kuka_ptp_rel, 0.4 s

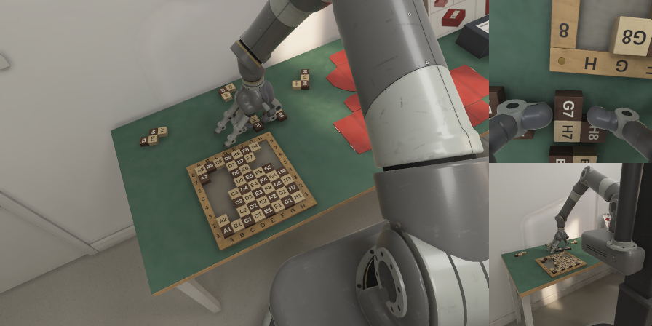R joints 14 61 21 86 -40 44 -88, 670 19 16, 0 3 -100, -12 99 3, 34, tips 0 -30 158, 30 121 160, 0 27 160, -30 125 157. Torso joints 818. Base. Camera 43 188 775, 55 -9 -83, -33 -94 -12

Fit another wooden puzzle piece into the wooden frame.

GRIP(21.6)
SET_thumb({thumb_x 0.0, thumb_y 2.4, thumb_z -0.8})
SET_middle({middle_x 0.0, middle_y -5.7, middle_z 0.0})
